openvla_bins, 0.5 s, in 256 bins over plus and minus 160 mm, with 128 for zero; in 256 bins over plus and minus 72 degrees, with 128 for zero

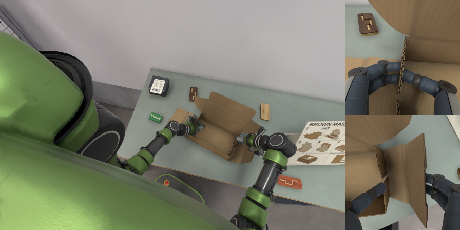R 392 165 824, 18 36 92, 85 42 -33, 60, tips 0 -38 137, 12 39 141, -12 40 143. L 159 36 984, 47 -32 82, 83 47 -29, 0, tips 0 4 126, 12 -9 132, -12 -10 129. Base. Camera 926, 0 -46 -89

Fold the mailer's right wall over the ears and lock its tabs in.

168 137 88 142 120 129 122 128 127 128 128 128 128 128 127 127 128 128 128 128 128 128 0 128 128 128 128 128 128 128 128 128 128 128 128
